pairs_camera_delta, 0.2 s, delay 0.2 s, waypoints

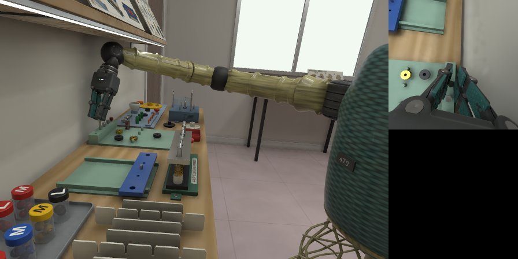R -337 -53 815, -17 97 -18, -97 -14 19, 14. Base. Camera 315, 7 -95 -30

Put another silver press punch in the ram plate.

position x=+34 y=-2 z=-21 rotation rx=-5.6 ry=-2.0 rz=-0.1 grip=-7
